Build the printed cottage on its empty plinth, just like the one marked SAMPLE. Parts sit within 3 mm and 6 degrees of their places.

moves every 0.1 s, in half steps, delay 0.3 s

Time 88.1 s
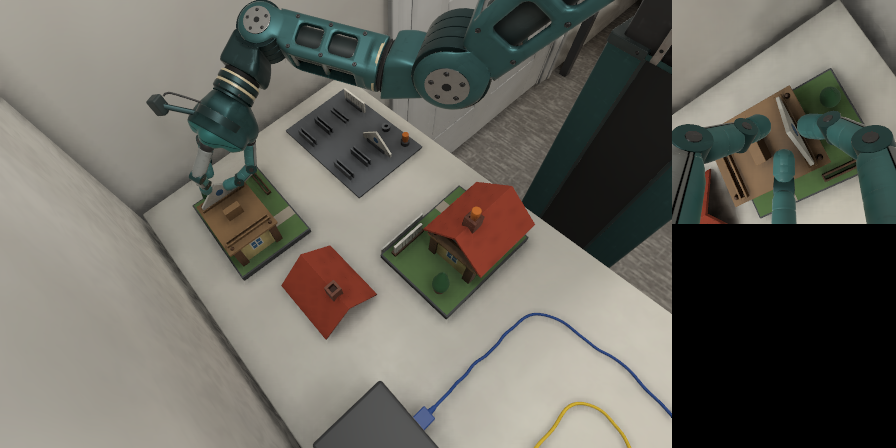C562 R434629341456586474529542586026t500479652i519511652m481511652e526589347

R563520575507516481500
R563522575507516481500
R565520575507514483500
R565520575505514483500
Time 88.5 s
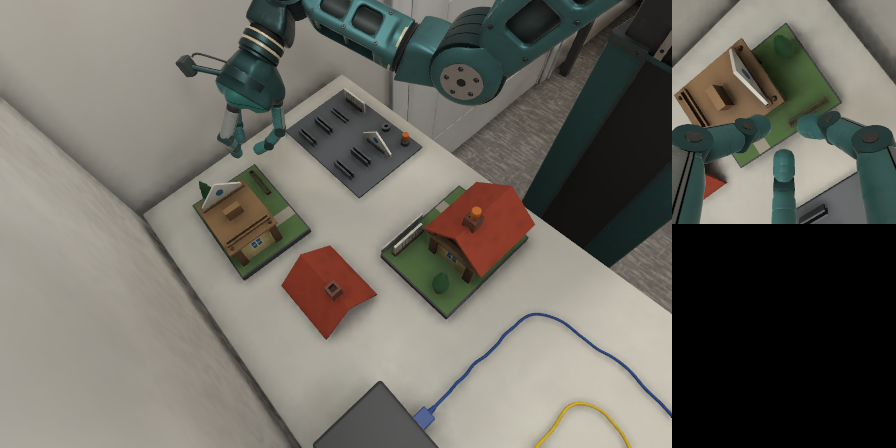C562 R449628359466592482545533583026t500479652i519511652m481511652e534592352

R564522577505514481500
R562522577507516481500
R563522575507516481500
R563522575507514481500
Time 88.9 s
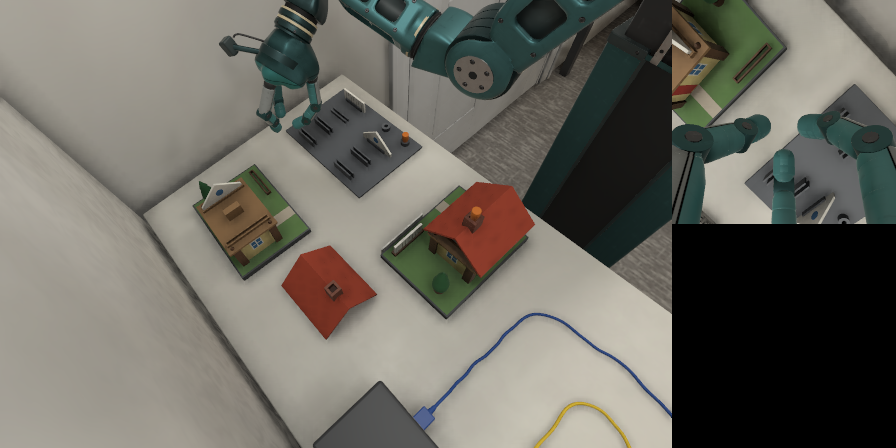C562 R464633376476597489558523578026t500479652i519511652m481511652e539592356

R562522577507514483500
R561524572507514483500
R556528569507514483500
R542530553506510487500
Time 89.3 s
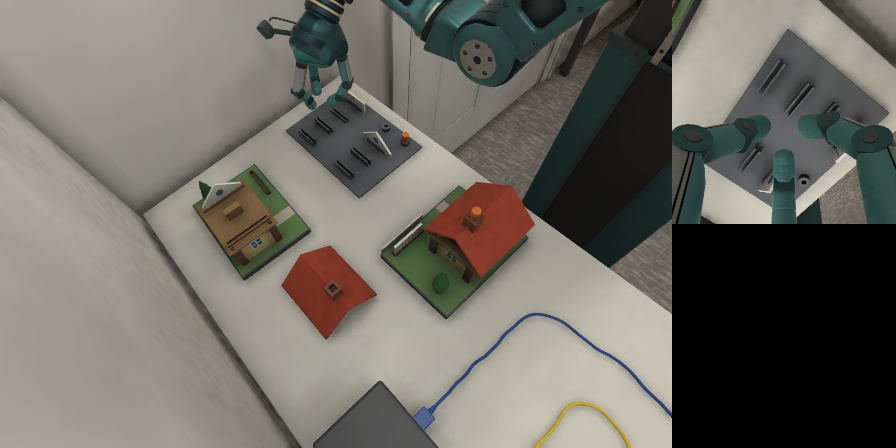C562 R478638393489599496568511572026t500479652i519511652m481511652e542592362

R523530529504506493500
R509524511
hold
hold
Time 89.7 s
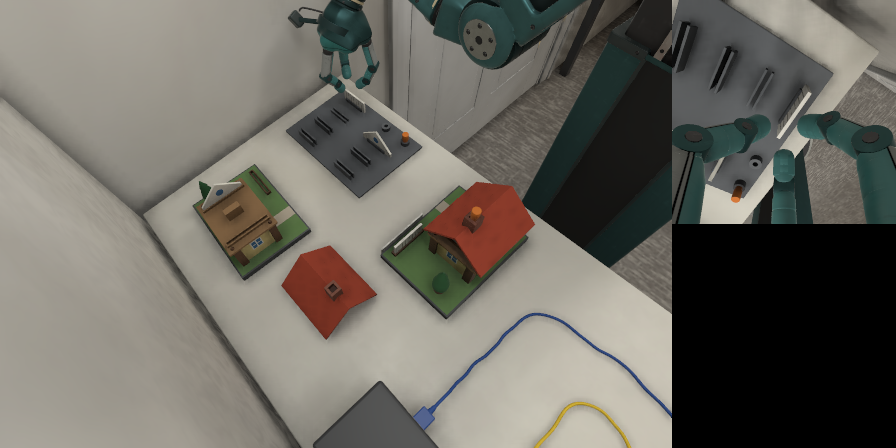C562 R489644406499600500575501566026t500479652i519511652m481511652e543590366

hold
R500500500
R500504500
R500522500
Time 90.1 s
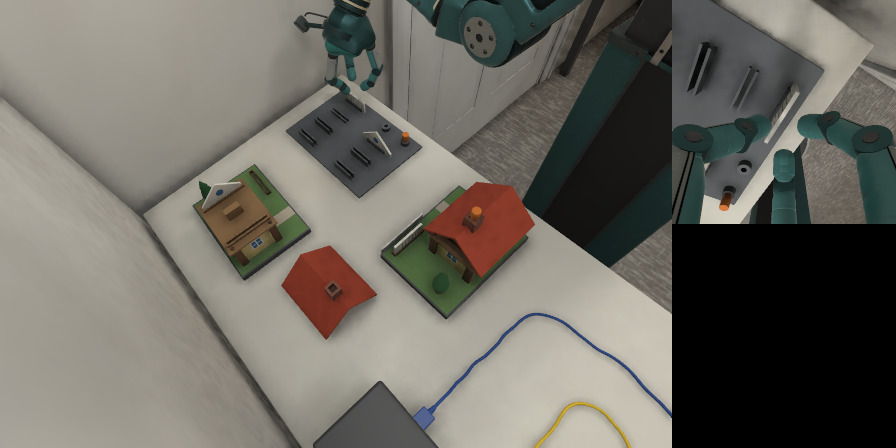C562 R490646407500600500576500565026t500479652i519511652m481511652e543590366

R500540500
R500540500
R500530500
R500516500
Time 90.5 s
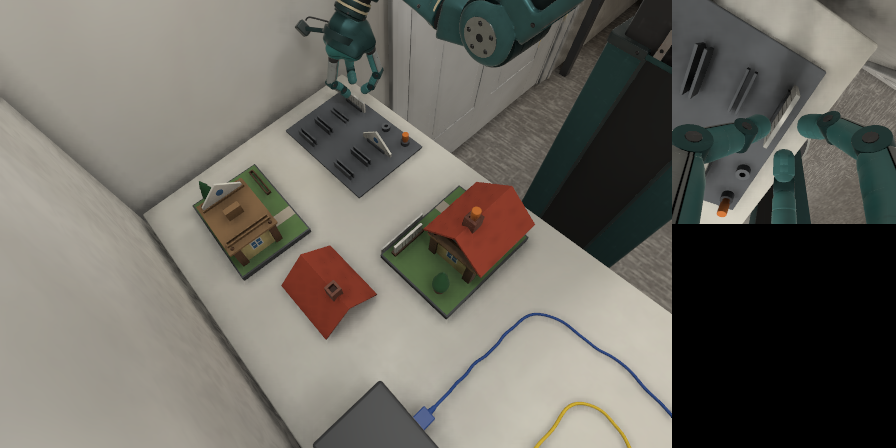C562 R490651407500600500576500565026t500479652i519511652m481511652e543590366

hold
hold
Rt500502500i498499500m502499500
Rt500505500i496498500m504498500
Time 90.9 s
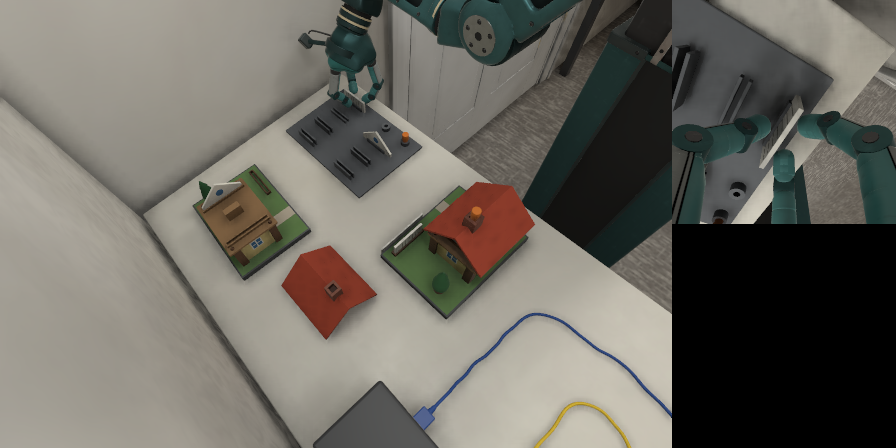C562 R490655407500600501576500565026t500479652i519511652m481511652e543590366

hold
Rt500505500i496498500m504498500
Rt500505500i496498500m504497500
Ri496498500m504498500
Rt500505500i496498500m504497500
Rt500505500i496497500m505497500
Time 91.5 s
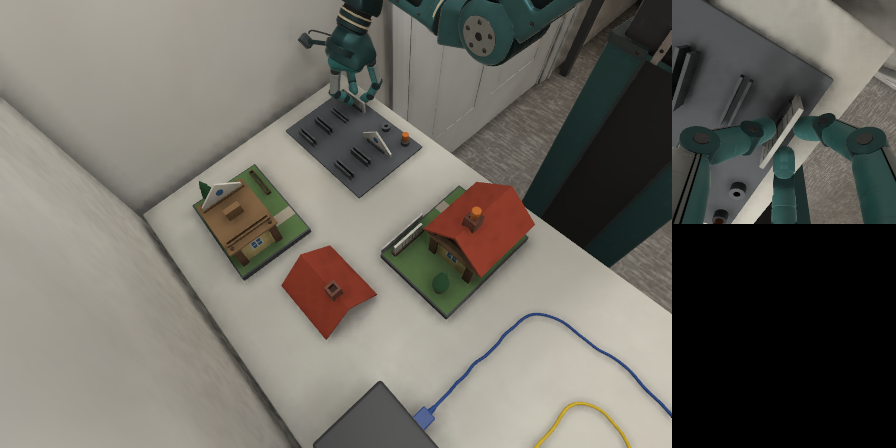C562 R490655407500600500576500565016t500484652i515508652m485508652e543590366

R500498500t500499500i495497500m505497500
R500486500t500499499i500500499m506497499
R500478500t500499499i500500499m504497499
R500484500t500509497i492495496m508495495
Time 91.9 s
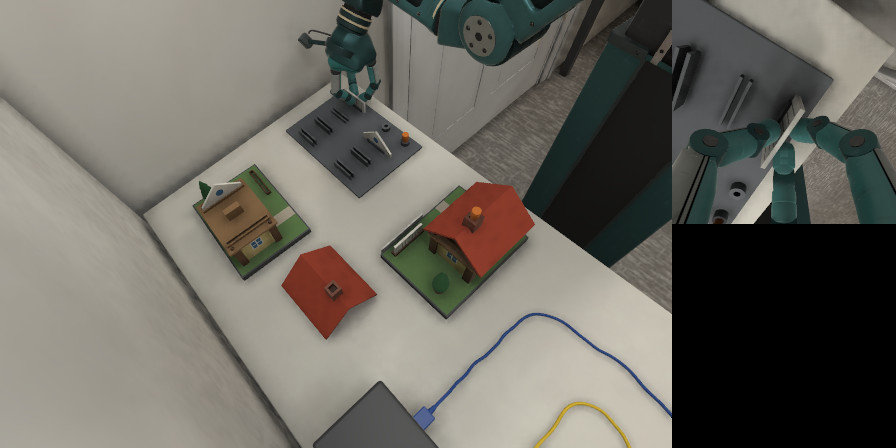C562 R490655407500600500576500565008t500488653i511507653m489506653e543590366

Rt500516493i484491491m514492490
R501498498t500520490i479488486m519489485
Ri482490488
R500500500m517490487
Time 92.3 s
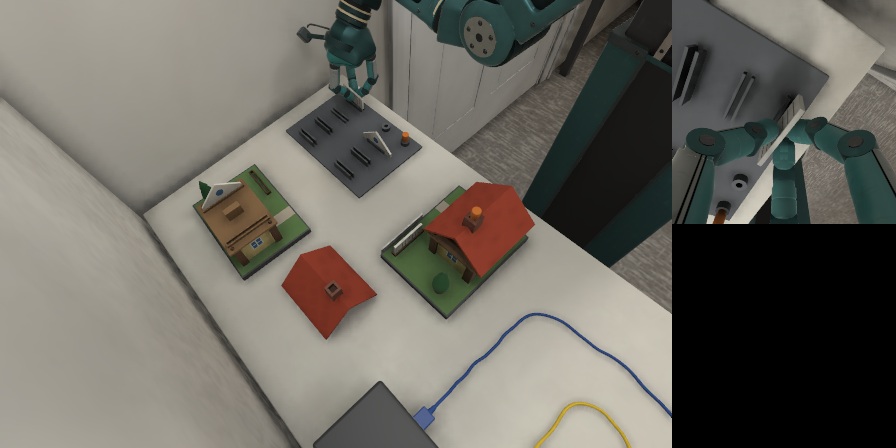C562 R490652407500600501576500566004t500487653i508505652m493504652e543590366

R498498499i484490489m517490488
R485484486498500499500
R471472469
R453476452498500501500
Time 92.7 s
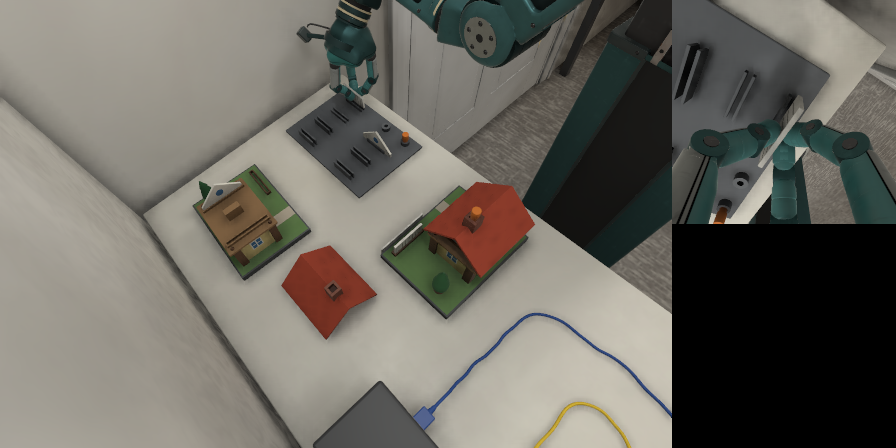C562 R490652407500600500576500565001t500488653i507504651m494503651e543590366

R441486436
R436492431498502501500m516489488
R434496430497502503500i484490489m516489488
R433498432i484490489m516489489
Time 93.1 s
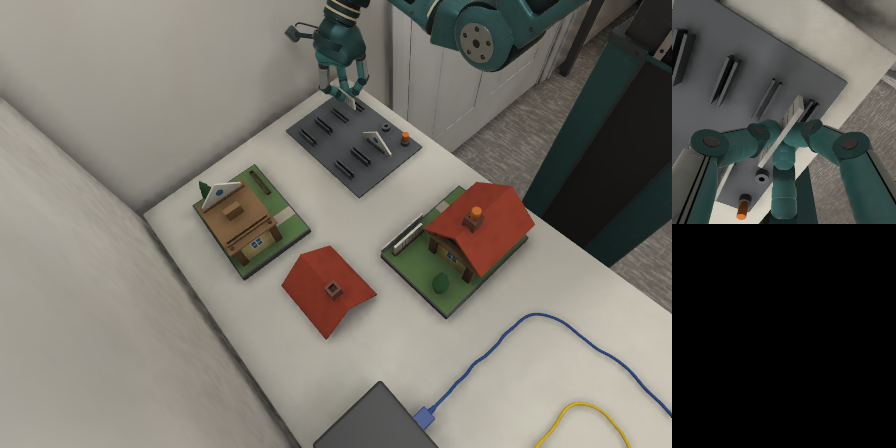C562 R482647399499600499576501566001t500488653i507504651m494503651e540591362

R433498432497500503500i484490489m515489489
R435498433497502503500i484490489m515489489
R435498433i484490489m515489489
R436498431498502501500i484490489m515489489
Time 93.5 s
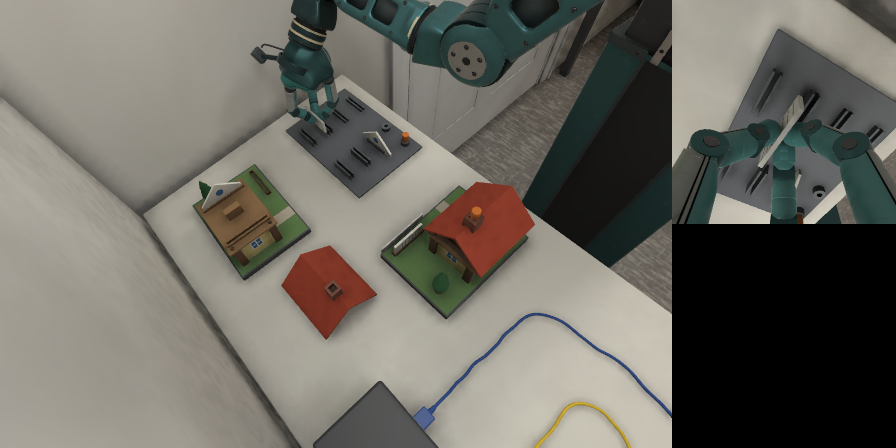C562 R467646384498600498576503565001t500488653i507504651m494503652e534590356

R435500433497500503500i484490489m515488489
R438506438497500503500i484490489m515488489
R447512444497502503500i484490489m515488489
R466518464i484489489m515488489
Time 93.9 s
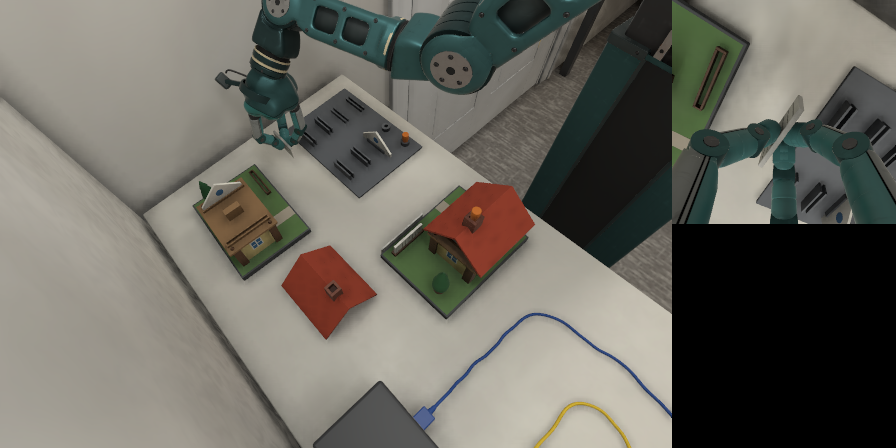C562 R453646369497600496577505564001t500488653i507504651m494503652e526587352

R484522483i484489489m514488489
R495514495i485489489m514488489
R500504500t500519489i485489489m514488489
Ri485489489m514488489
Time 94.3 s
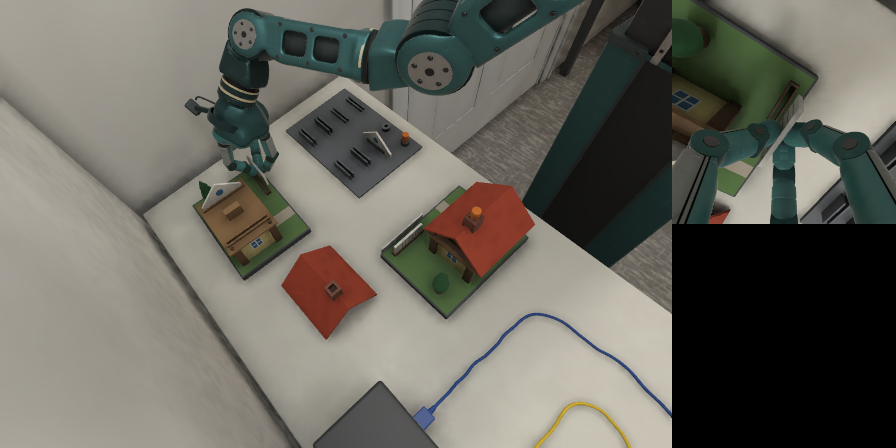C562 R443650359496600494577507563001t500488653i506504651m494503652e520584349

Ri485489489m514488489
R500500500i485489489m514487489
Ri485489488m514487489
Ri485489488m513487489
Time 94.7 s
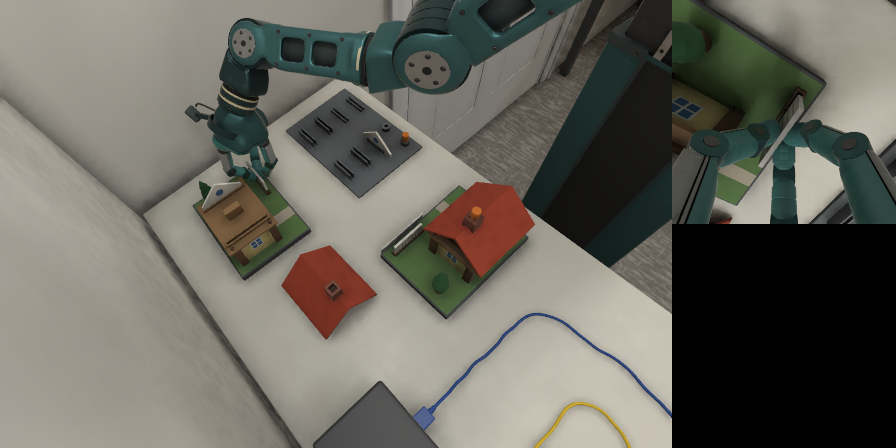C562 R443651358495600494577507563001t500488653i506504651m494503652e520584349

R500502500i485489488m513487489
R500502500501500498500i485489489m513487489
R500504500i485489489m513487489
R500506500t499520489i485489489m513487490
R501508498t499520489i485489489m513487490
R500506500t499520489i485489489m512487490
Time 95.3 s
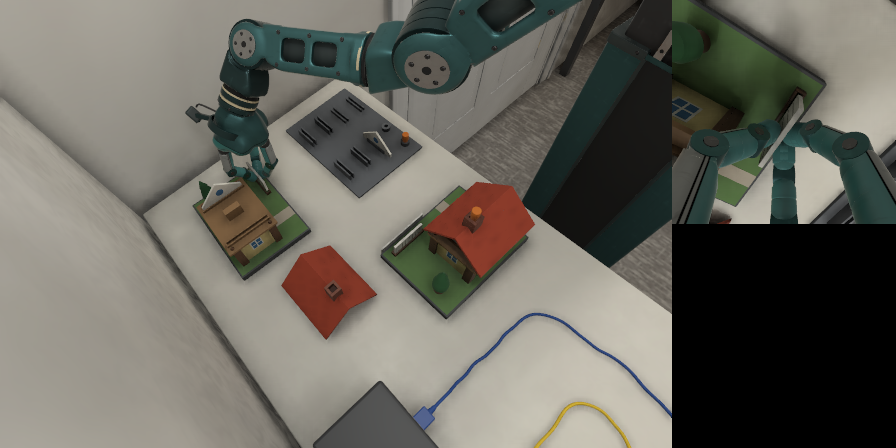C562 R443651358496600494577507563001t500488653i506504651m494503652e519583349

R500508500t499520489i485489489m512486490
R500510500t499520489i485489489m512486490
Rt499520489i485489489m512486490
R500502500i486489489m512486489
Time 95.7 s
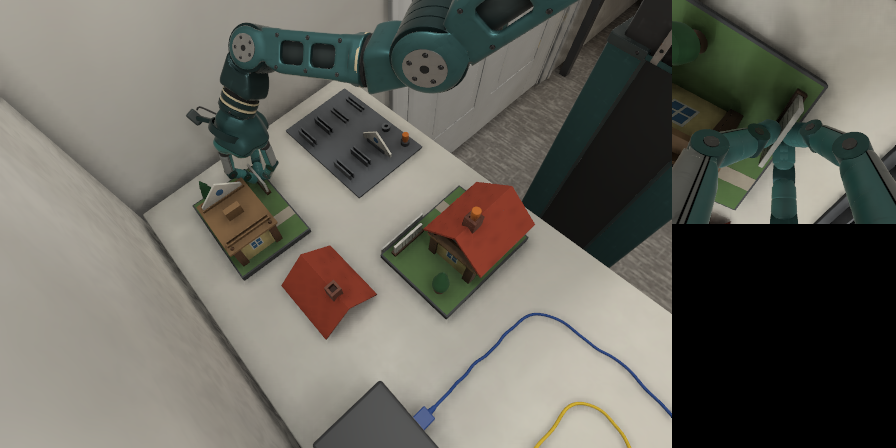C562 R443653358496600495577506563001t500488653i506504651m494504652e519583350

Rt499520488i486489489m512486489
Rt499520489i486489490m512486490
Rt499515492i489492493m510491493
Rt500505498i496497498m503496498
Rt500499500i501500500m499500500
Rt500499500i501501500m499501500
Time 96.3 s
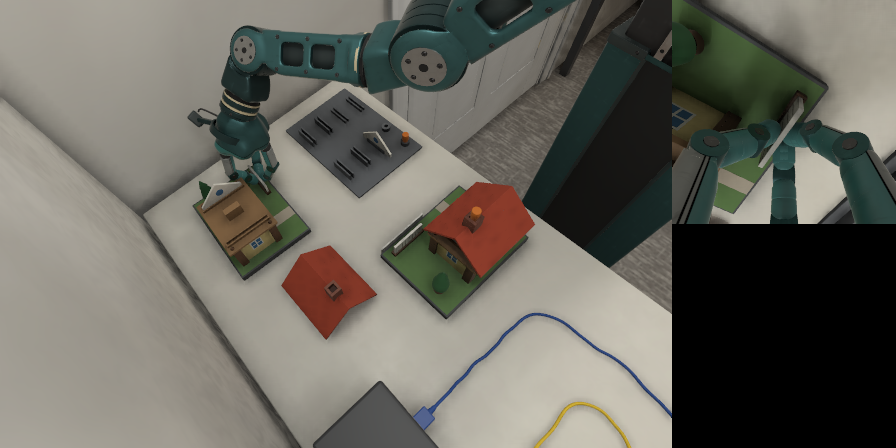C562 R443654358496600495577507563001t500488653i506504651m494504652e519583350

Rt500499500i502501500m498501500
Rt500498500i502501500m498501500
Rt500495499i506503500m493504500
Rt500491498i510506500m489507500
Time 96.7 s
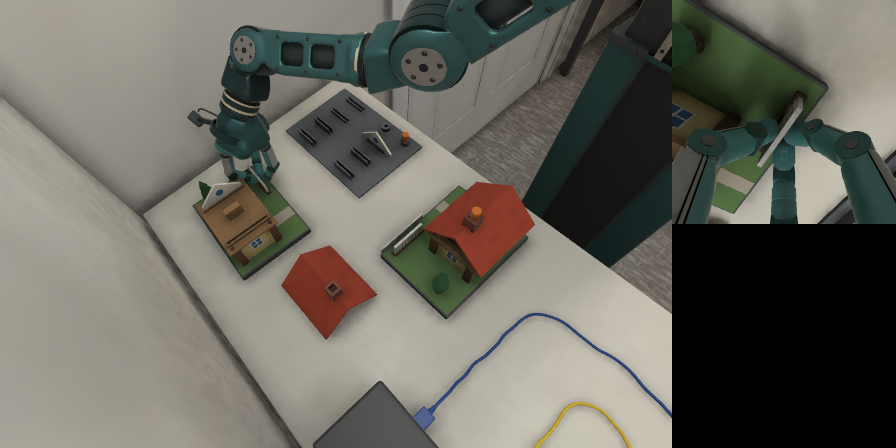C562 R443654358496600495577507563005t500486653i508505651m492504652e519583350

Rt500493499i509505501m491505500
Rt500497500m494503501
R500494500
R502468501502500501500t500501500
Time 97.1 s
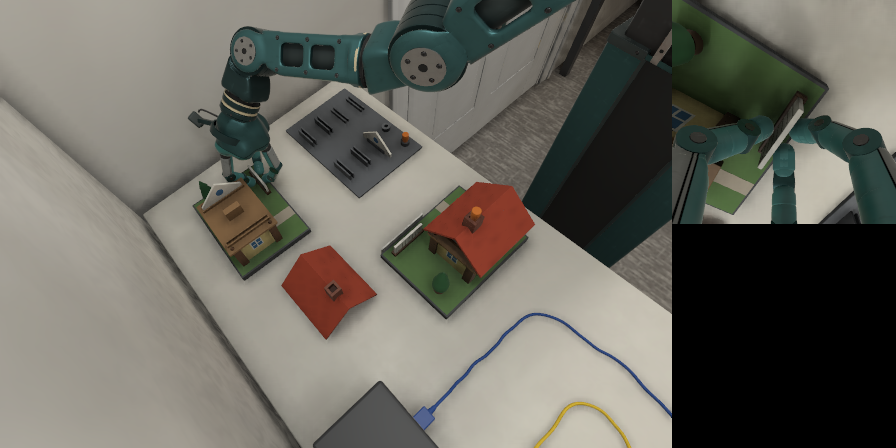C562 R443654358496600495577506563023t500478652i516509651m484509652e519583350

R510442503503500503500t500501500
R531432508509500506500
R556438515516500510500
R577458521521500514500
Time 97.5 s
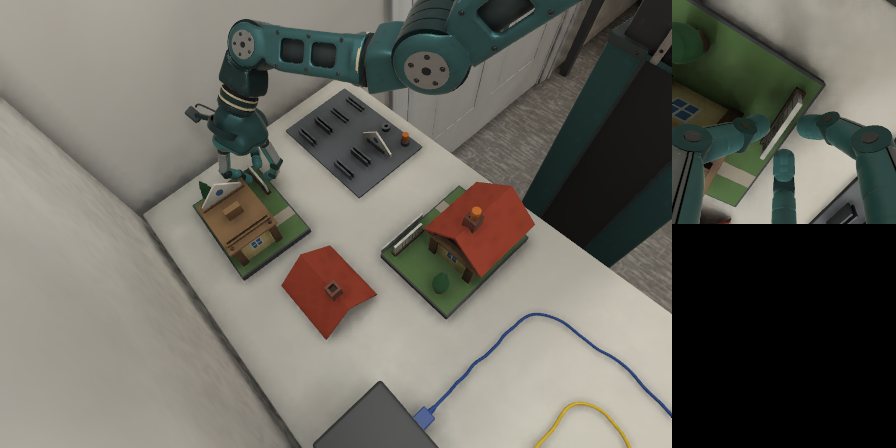C562 R443647359495600496577507563026t500478652i518510652m482511653e522585349

R591478524524500517500
R597496526528500518500
R596506528530500519500
R596510528528500518500
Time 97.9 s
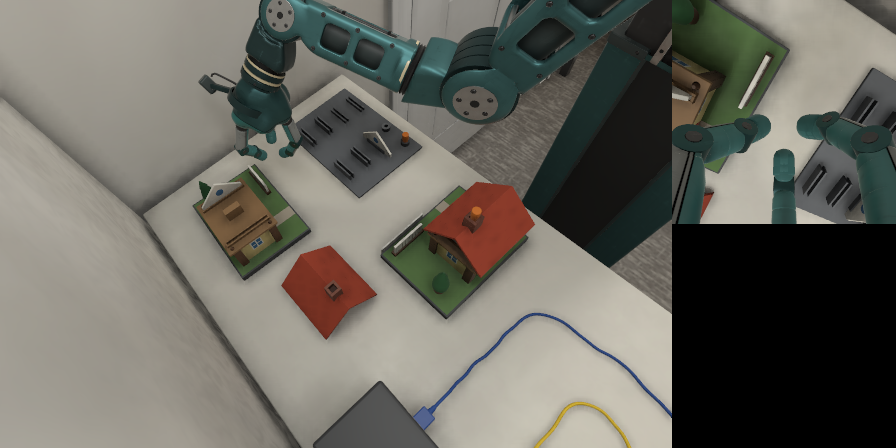C562 R458637363484598510577506564026t500479652i518510652m482511653e540596343

R596510528528500520500
R596510528530500520500
R594512527530500519500
R588516526526500517500
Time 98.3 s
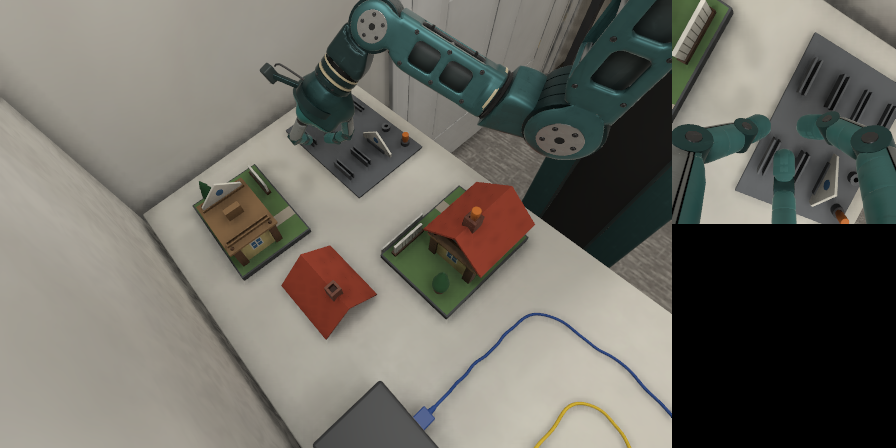C562 R479639370469590531576504565026t500479652i518510652m482511653e566603332

R579522521523500515500
R552526514518500509500
R525528509509500505500
R507518504
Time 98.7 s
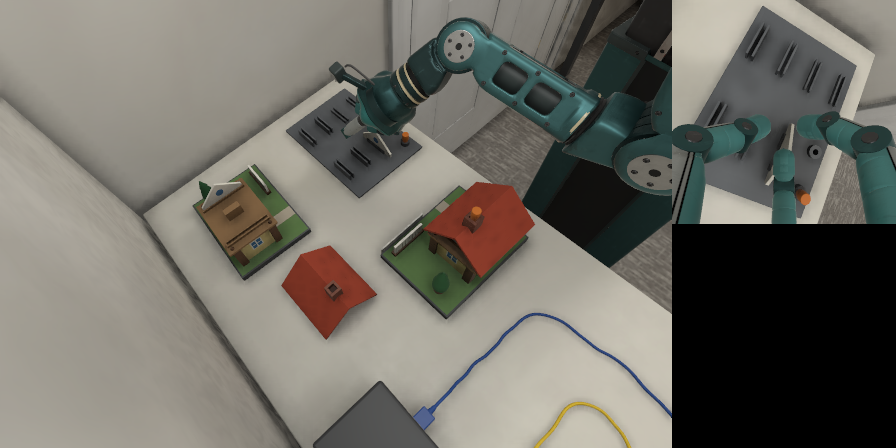C562 R498642376458577547575501566026t500479652i518510652m482511653e586601317

R502508501
hold
R500500500
R500502500
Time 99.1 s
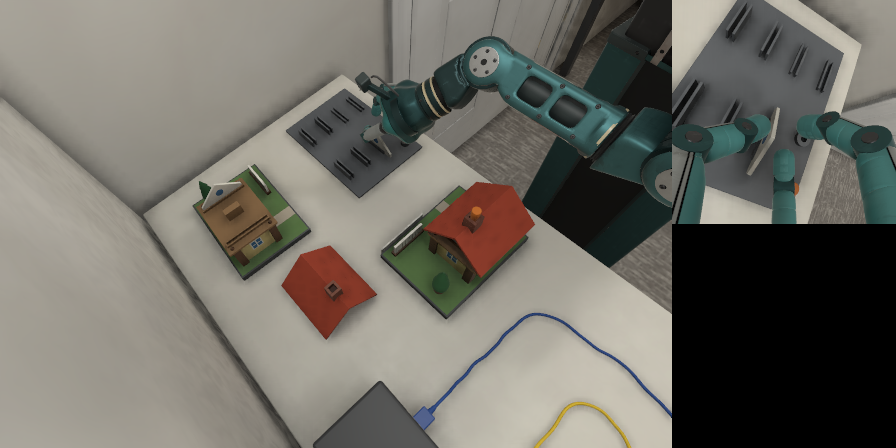C562 R501645377456574550575500566026t500479652i518510652m482511653e588600314

R500522500
R500544500
R500546500
R500536500
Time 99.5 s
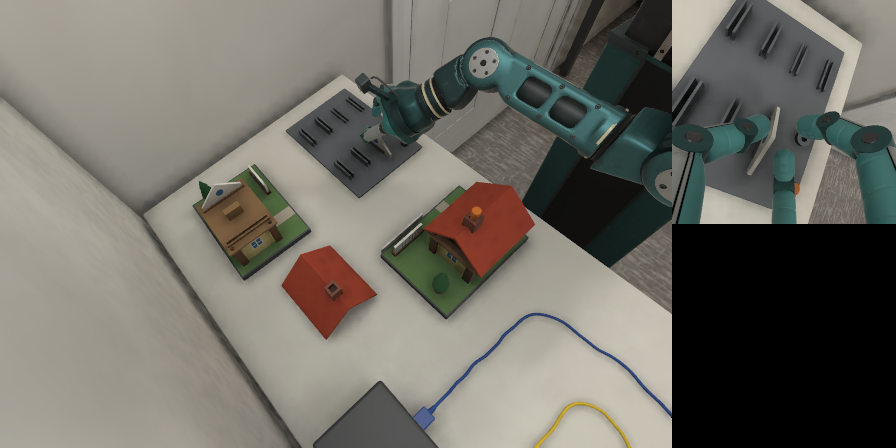C562 R502647377456574550575500566026t500479652i518510652m482511653e587600314

R500520500
hold
R500500500502500501500
Rt500502500i499499500m502499500
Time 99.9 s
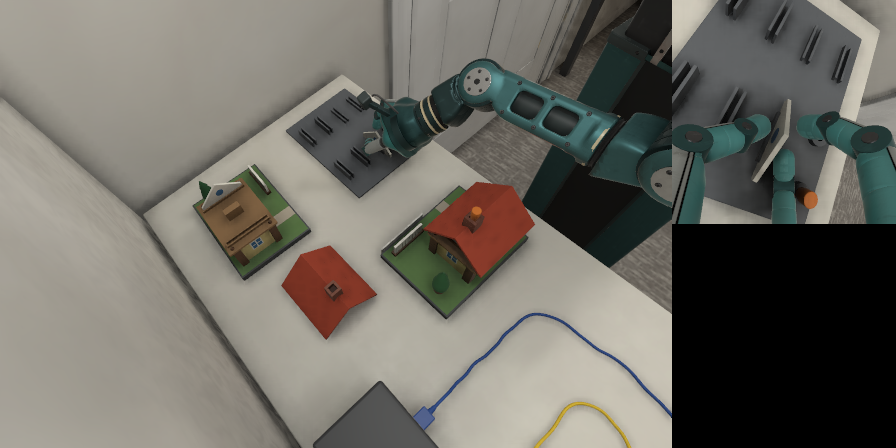C562 R502655377456575550575500566026t500479652i518510652m482511653e587600314

Rt500505500i496498500m505497500
hold
Rt500505500i496498500m505497500
Rt500505500i496498500m505497500
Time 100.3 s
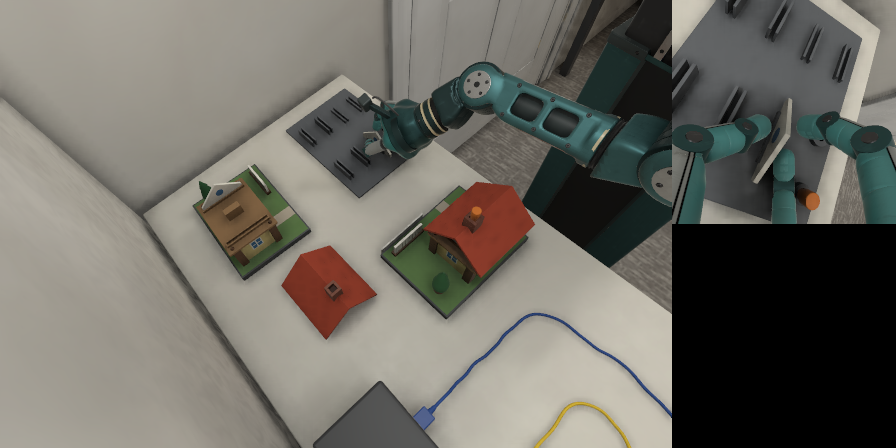C562 R502655377456574551575500566023t500481652i517510652m483510653e587600314

Rt500505500i496498500m505497500
Rt500505500i496498500m505497500
Rt500503500i496498500m505497499
R500498500t500499500i495497500m501499499
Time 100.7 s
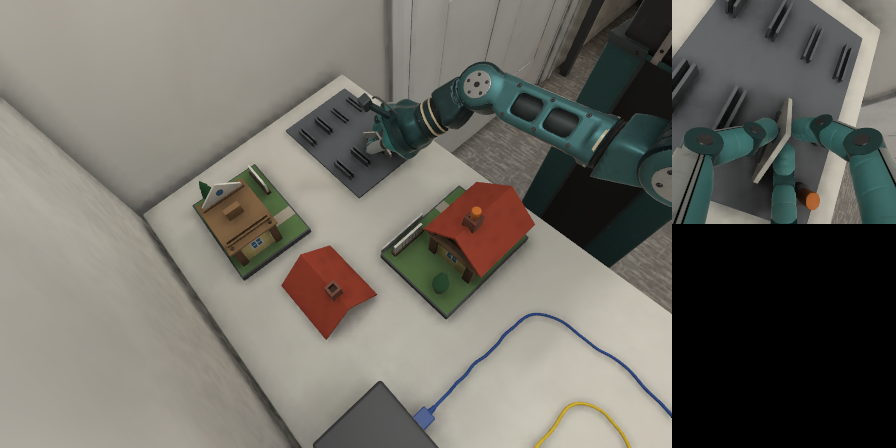C562 R502655377456574551575500566011t500487652i513507652m489506653e587600314

R498488499
R498476499t500500499i494497499
R500480500t500503499i498499499m502499499
Rt500509496i492496495m509495495
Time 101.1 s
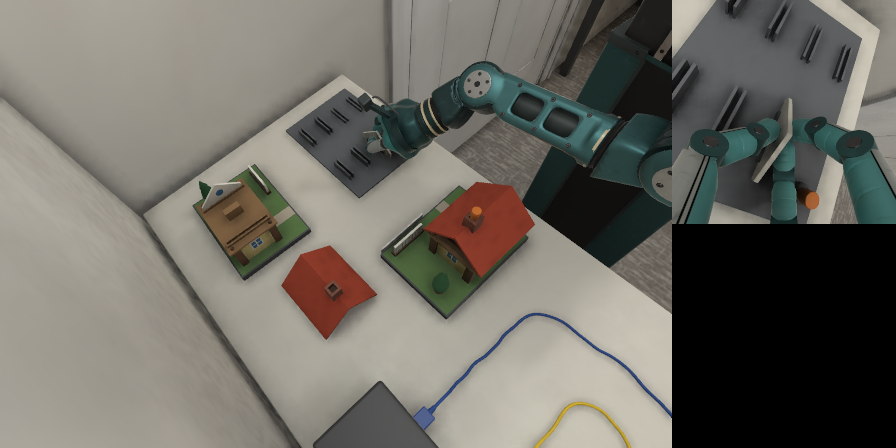C562 R501654377456574551575500566007t500486653i509505653m491505653e587600314

Rt500514493i486492490m516491490
Rt500518490i481489486m520488486
R498498499m518489488
R490482491500492500500m517490488
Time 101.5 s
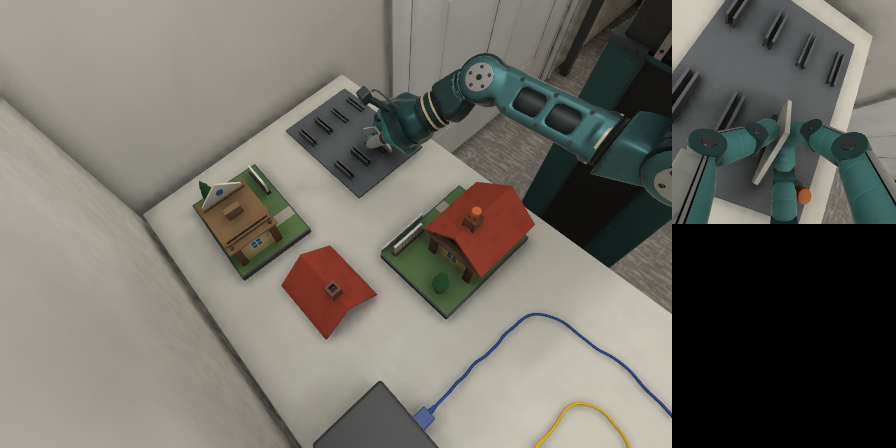C562 R501652377456574551575500566002t500487653i507504652m493504651e587600314

R479466480499482502500
R465466468498472501500
R457474461498464501500
R453480458499462502500
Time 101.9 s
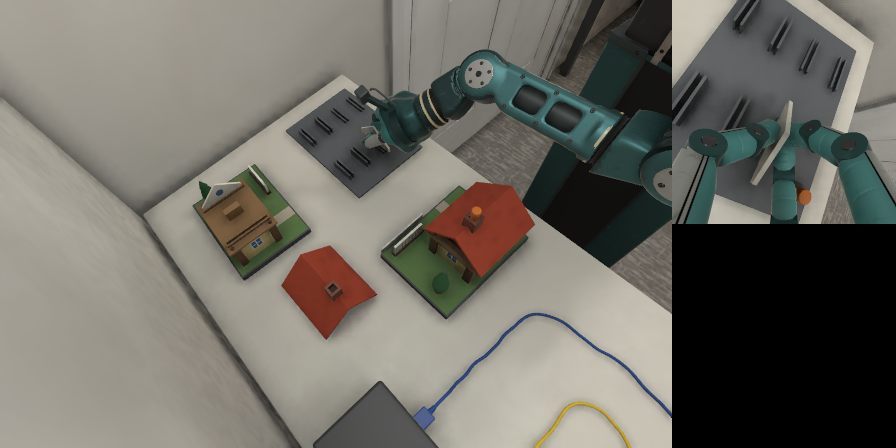C562 R499648375453574548571500570001t500488652i506503651m494504651e587600315

R453484458499462502500
R453486458498462501500
R453486458498462501500
R453486458498462501500
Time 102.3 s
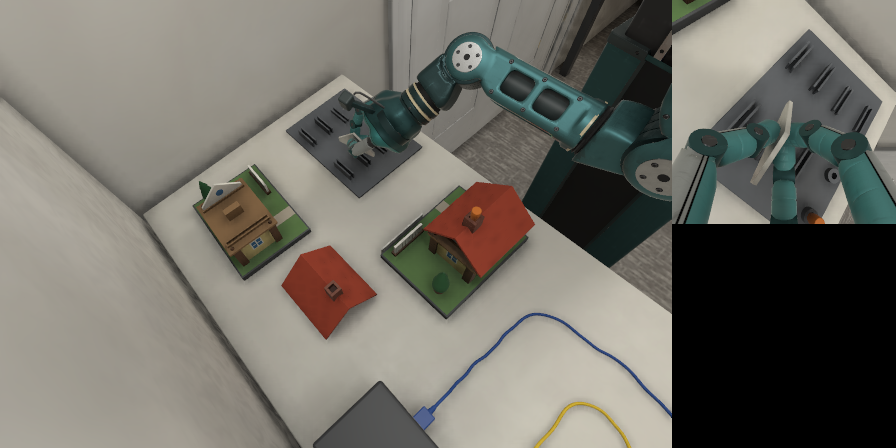C562 R489643365441574533549501587001t500488652i506503651m494504651e583602320

R453486458498462501500i483489488m516490489
R453486458498462501500
R451486458498462501500i484489488m516490489
R453486458499462502500i484489488m516489489
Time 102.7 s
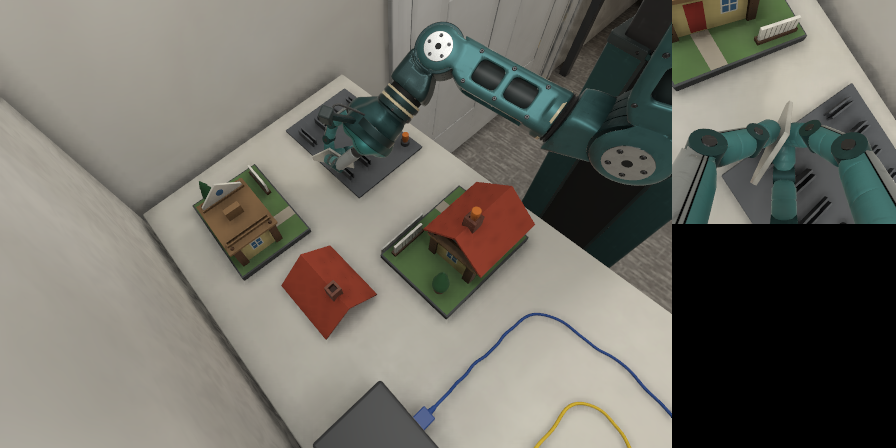C562 R478640356433573513523503597001t500488652i506503651m494504651e575603327

R453486458499462502500i484489489m516489489
R453486458498462501500i484489488m516489489
R451486458498462501500i484489489m515489489
R451486458498462501500i484489488m515489488
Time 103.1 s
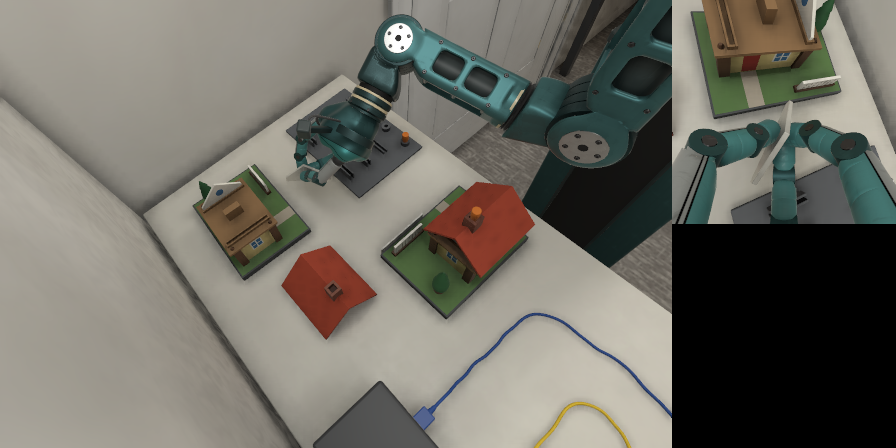C562 R468637346431572494494503600001t500488652i506503651m494503651e563603334

R451486460498462501500i484489488m515489489
R451484458499462502500i484489488m515489489
R451486458499462502500i484489488m517490487
R453492460500464500500i482490487
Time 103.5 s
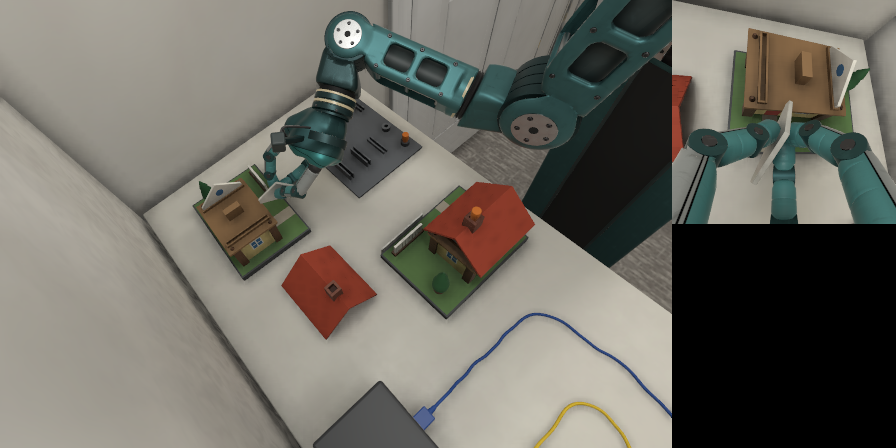C562 R457634336435571473466504594001t500488652i506503651m494503651e548599340

R456498463500466500500m517490488
R470510473498476501500
R483520485498488499500
R493518494500496500500
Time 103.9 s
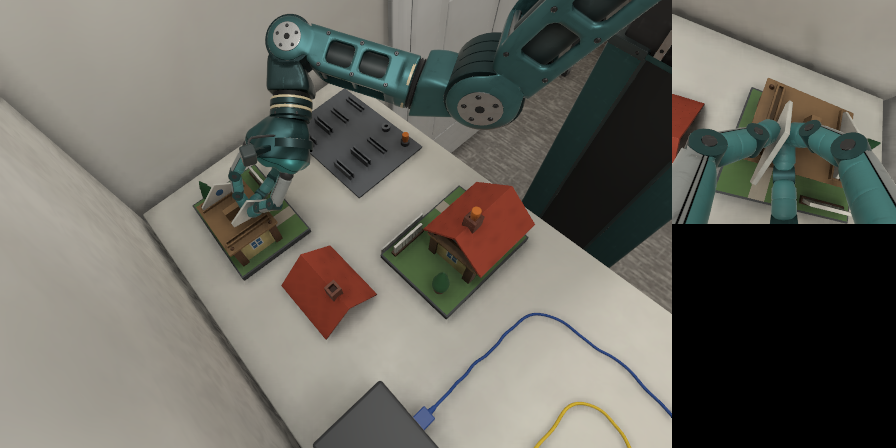C562 R447632326444571456441504581000t500488652i506503651m494503651e531592344

hold
hold
hold
hold
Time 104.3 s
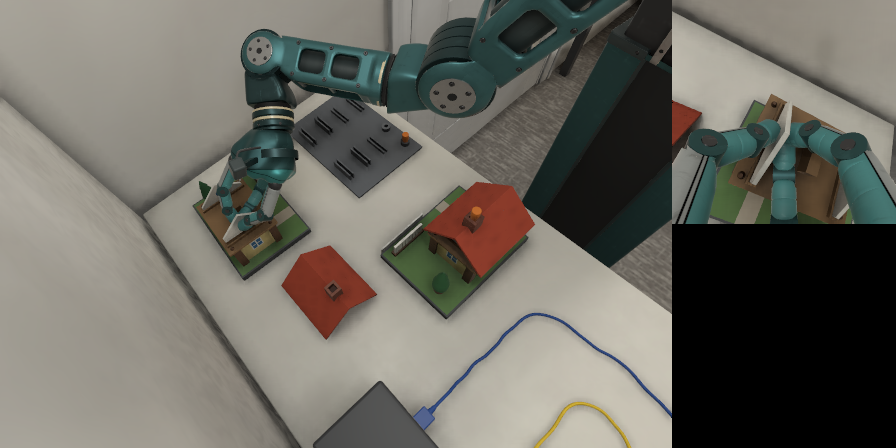C562 R445635324447570452437505577000t500488652i506503651m494503651e527590345

R500502500500496500500
R500502500
R499502502
R500502500500498500500
R500502500
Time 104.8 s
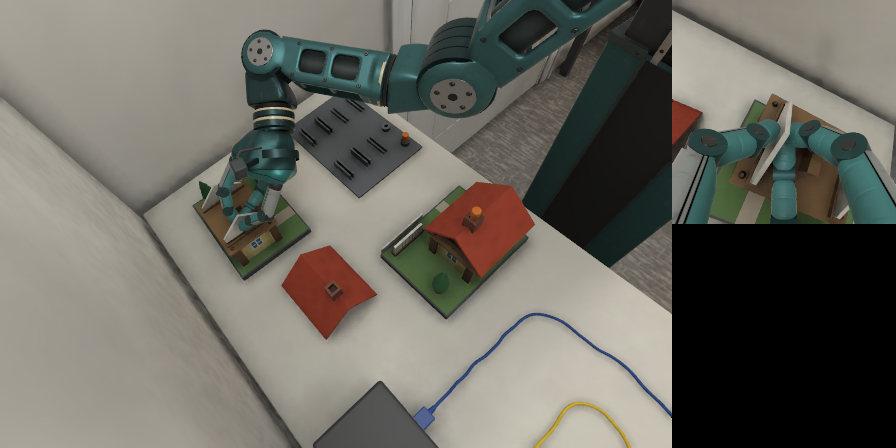C562 R445636324448570452435504576000t500488652i506503651m494503651e526589345

R500504500
R500506500
R500506500
R500508500
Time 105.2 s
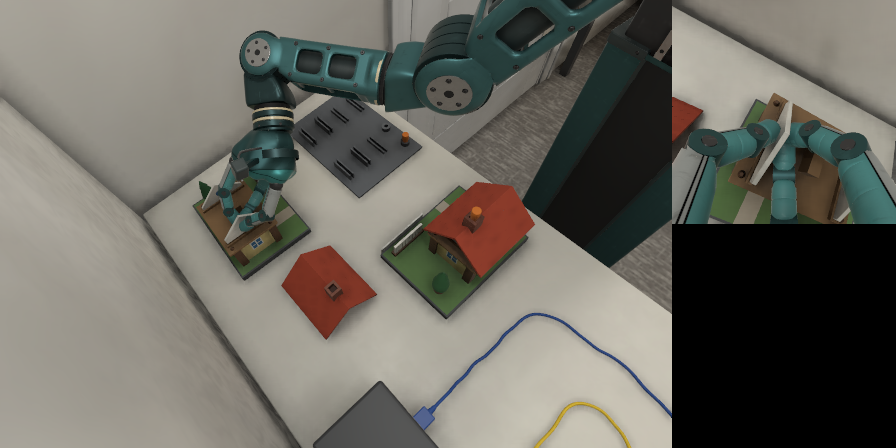C562 R445636324448570451435505576000t500488652i506503651m494503651e526589345

R500508500
R500504500
hold
hold
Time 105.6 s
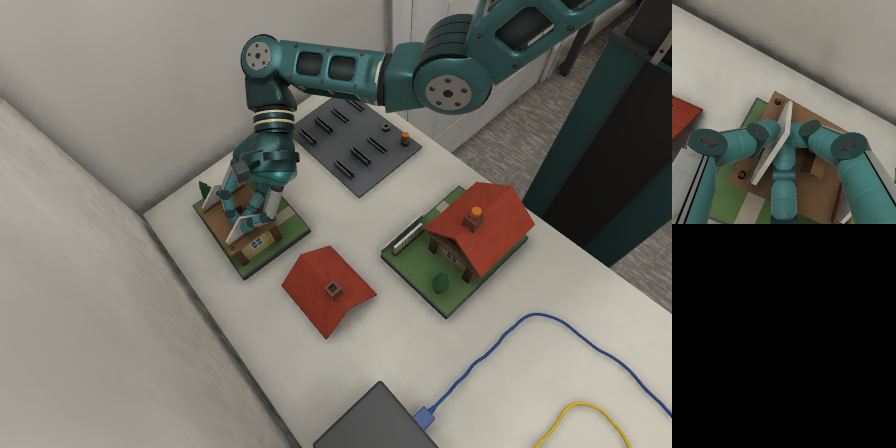C562 R445638324448570451435505576000t500488652i506503651m494503651e525588345

Rt500514492i485491489m515492490
Rt500505496i495497495m504498496
Rt500495499i508505500m492505500
Rt500491500i512507501m488507501
Rt500491501m488507502
R500500500t500494501i508505502m492505502
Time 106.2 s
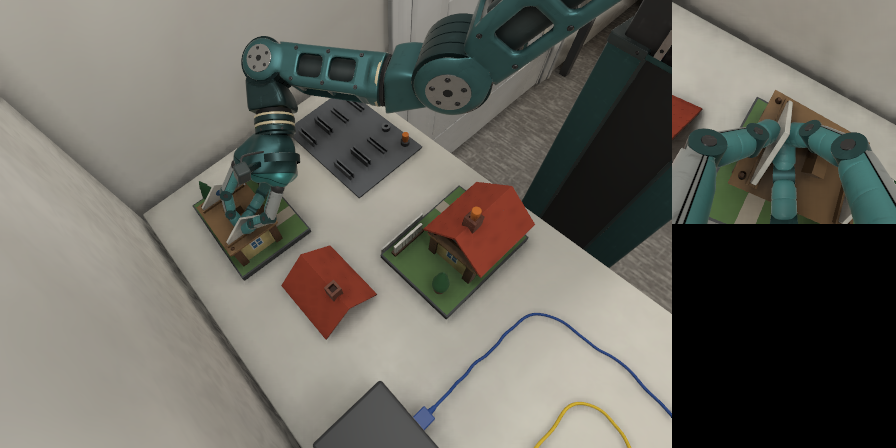C562 R445638324448570451435504576002t500487652i506504651m494504650e525589345

Rt500498500
hold
R500482500t500501500m498501501
R500452500501500502500
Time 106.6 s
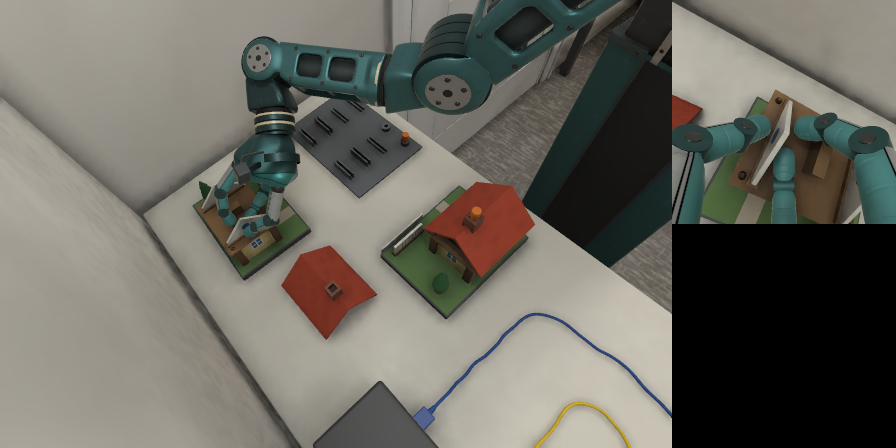C562 R445638324448570451435504576025t500478652i518510652m483510652e525588345

R505428495502504509500t500494500i506503500m494504500
R518416486503510513500t500491500i508504500m492504500
R530432475505514505500
R537466469506520491500
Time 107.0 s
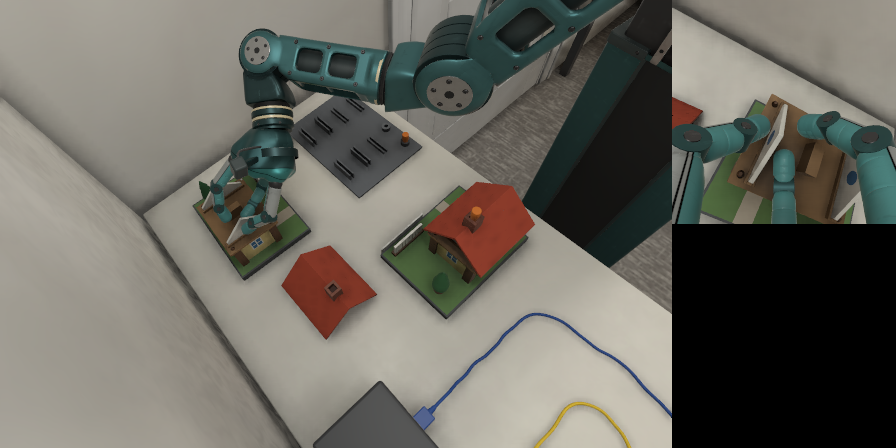C562 R445631324447570452435503576026t500479652i519511652m481511653e528590344

R538496467506524479500
R536512468505522474500
R536516468507522473500
R535516470507522473500
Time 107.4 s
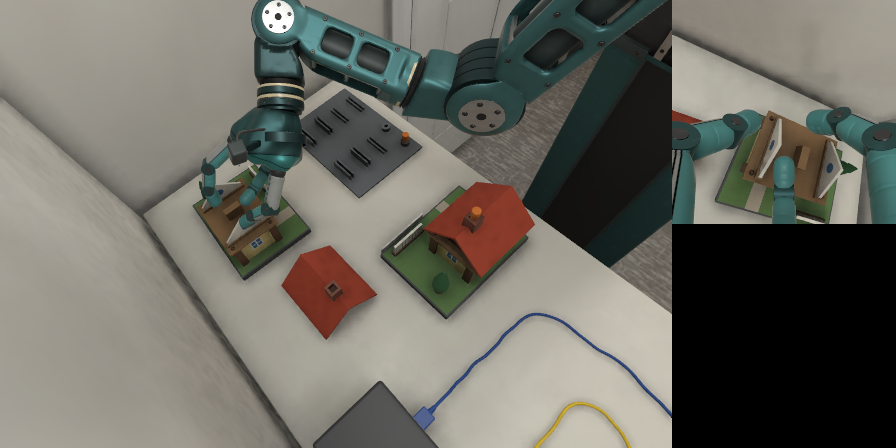C562 R452620319442572463445500584043t500470652i526515653m474515652e538596338

R537516471505522472500
R537516471505522472500
R535516470507522473500
R535516470507522473500
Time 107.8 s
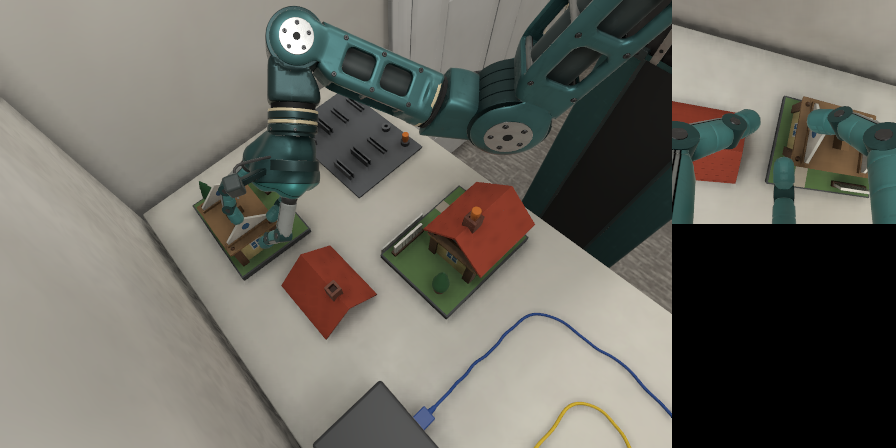C562 R460624313453585476461505592044t500470652i526515653m474515652e542598334

R535518470507522473500
R535518470507522473500
R535516470507522473500
R534518472507522473500
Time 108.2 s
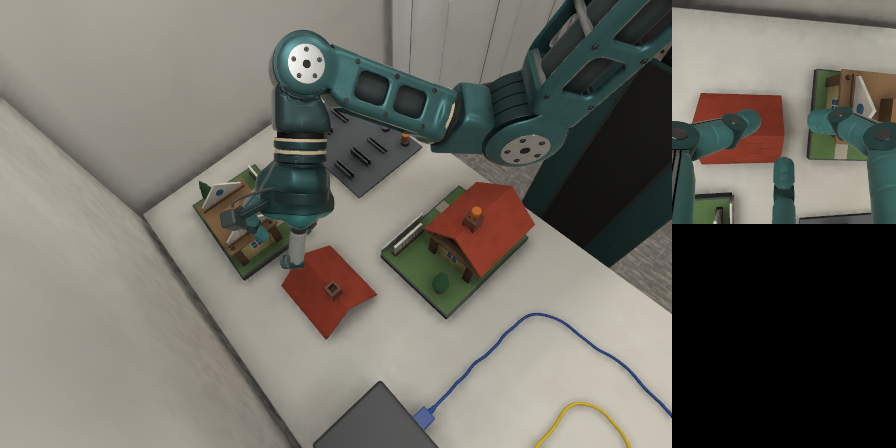C562 R468628307469594487479506598044t500470652i526515653m474515652e544599330

R533520471505520474500
R530524473504520476500
R524530480505516481500
R516532488503508488500
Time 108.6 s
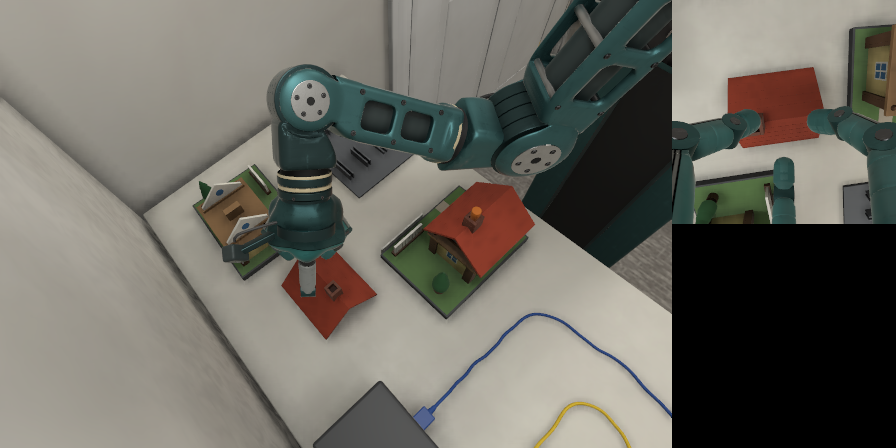C562 R476632301488599497496503600044t500470652i526515653m474515652e544599327

R508524494501504496500
R502512501
R499502502500500500500
hold
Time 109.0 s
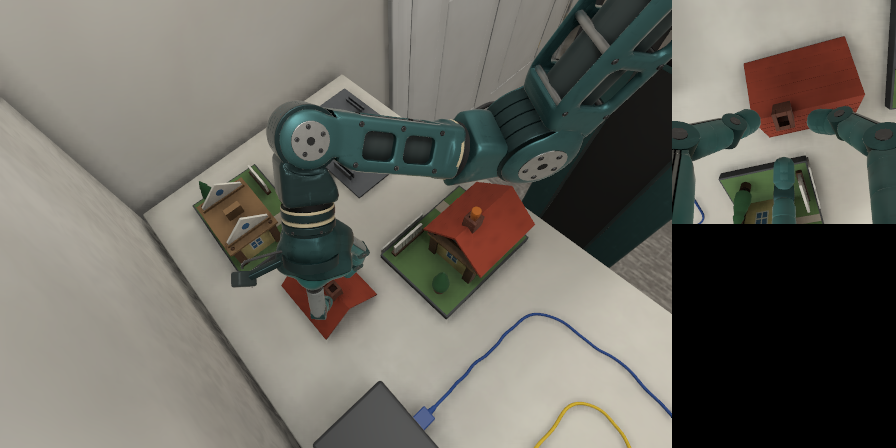C562 R481638297500600500506500600044t500470652i526515653m474515652e545599325

hold
R498500499
R498504499
R500522500
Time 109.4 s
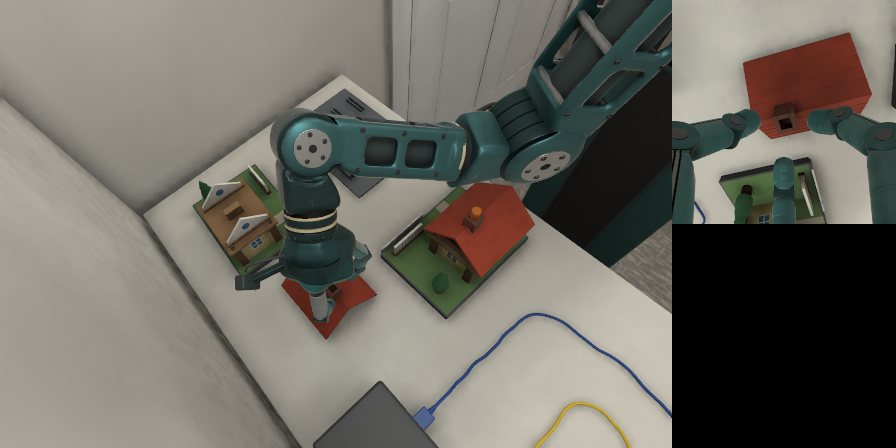C562 R481639297500600500507500600044t500470652i526515653m474515652e545599325

R502540501
R502540501
R500530500
R500516500
